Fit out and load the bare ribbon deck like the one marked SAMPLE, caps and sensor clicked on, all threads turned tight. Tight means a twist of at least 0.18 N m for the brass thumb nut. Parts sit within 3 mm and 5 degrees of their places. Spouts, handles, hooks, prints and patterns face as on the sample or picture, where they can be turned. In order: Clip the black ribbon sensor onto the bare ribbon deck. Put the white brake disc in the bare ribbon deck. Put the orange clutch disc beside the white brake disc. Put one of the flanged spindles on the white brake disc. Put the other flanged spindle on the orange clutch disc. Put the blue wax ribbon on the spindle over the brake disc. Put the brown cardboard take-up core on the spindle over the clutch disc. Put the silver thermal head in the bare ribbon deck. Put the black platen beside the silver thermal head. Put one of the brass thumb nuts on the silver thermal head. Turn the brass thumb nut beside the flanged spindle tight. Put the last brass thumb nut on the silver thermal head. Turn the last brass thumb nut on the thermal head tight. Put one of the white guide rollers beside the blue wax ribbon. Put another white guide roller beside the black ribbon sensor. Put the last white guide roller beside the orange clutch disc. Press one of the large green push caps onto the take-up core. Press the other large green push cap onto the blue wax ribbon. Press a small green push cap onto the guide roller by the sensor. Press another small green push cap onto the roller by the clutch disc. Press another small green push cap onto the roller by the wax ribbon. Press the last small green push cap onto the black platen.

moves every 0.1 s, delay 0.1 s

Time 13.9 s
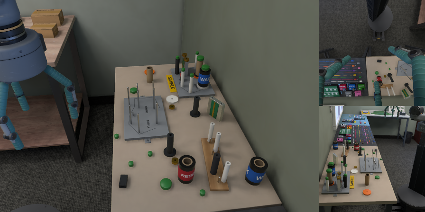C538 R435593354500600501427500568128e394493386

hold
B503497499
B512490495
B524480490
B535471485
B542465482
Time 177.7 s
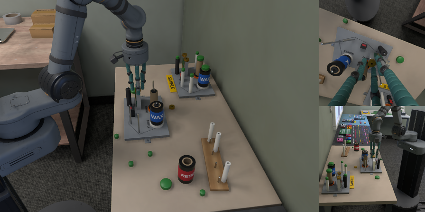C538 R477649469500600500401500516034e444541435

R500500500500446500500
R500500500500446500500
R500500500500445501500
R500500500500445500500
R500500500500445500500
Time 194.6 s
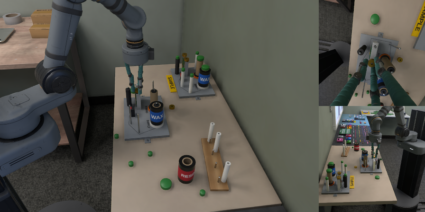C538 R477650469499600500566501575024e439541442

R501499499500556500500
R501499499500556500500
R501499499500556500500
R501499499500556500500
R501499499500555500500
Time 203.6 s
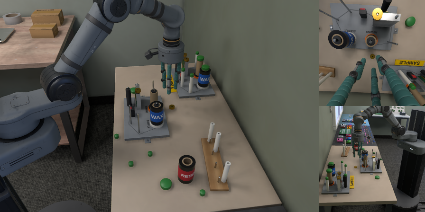C538 R513653472499600500418500557039e468557443

R507545501501488499500
R503537500501493499500
R501524500501497499500
R499511500
R499503500500500500500
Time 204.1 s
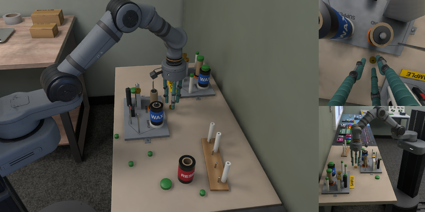C538 R515670472500600500411500546039e473564445

hold
hold
R500500500
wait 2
R500505502500499500500
R500511503500498500492
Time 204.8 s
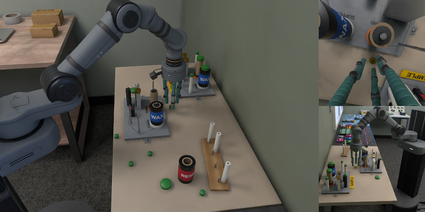C538 R515670472500600500411500546039e474565445

R500514503500498500500
R500512501
R500507501
R500502500
hold
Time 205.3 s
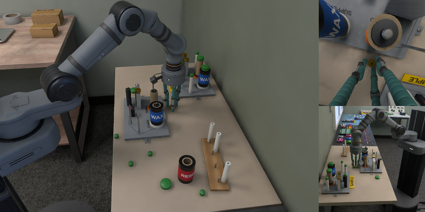C538 R515675473500600500410500544031e475567447

R500500500500500500482
hold
hold
hold
hold
hold
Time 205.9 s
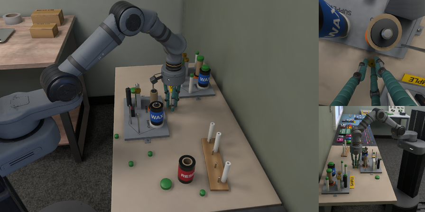C538 R515675473500600500410500544025e475567447

hold
hold
R500492500
R500482500500498500500
R499467500500493500500
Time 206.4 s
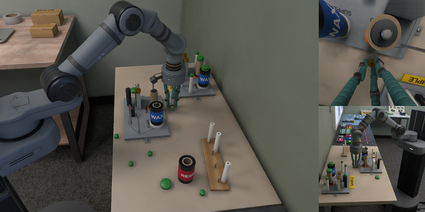C538 R515673473500600500410500544024e474566446

R497456500500488500500
R493455501500484500500
R489461502499482501500
R486469503499481501500
R484475503499481500500
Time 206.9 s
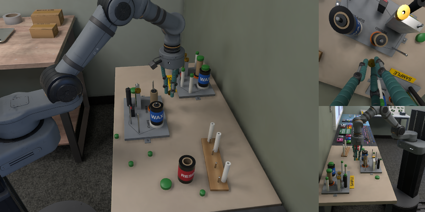C538 R511652474500600500402500519024e466556442

R482480503500482500500
R481483504500482501500
R480487505500481501500
R480490505500481500500
R479491505500482500500
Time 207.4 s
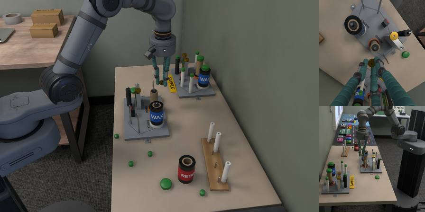C538 R501643476500600501401500484024e458549440

R478492505499482501500
R478495505499481501500
R478496505500481500500
R477496505500482500500
R476496505500482501500
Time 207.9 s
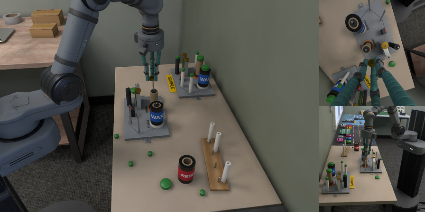C538 R489639479500600500414500449024e450545439

R477497506500482501500
R478498506500481501500
R479502506500481500500
R481507505500483500500
R488513503500488500500
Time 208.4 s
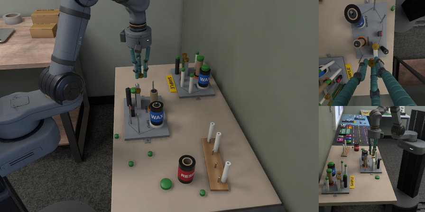C538 R478639481500600500434500425024e444543439

R495516501500494501500
R499512500500498501500
R500506500
R500502500
hold
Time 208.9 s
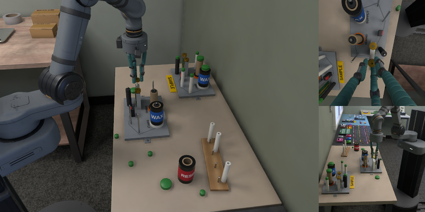C538 R476645482499600500441500419024e445544441

hold
hold
R500500500
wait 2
R500501500
R500503500
R501504500
R501504500
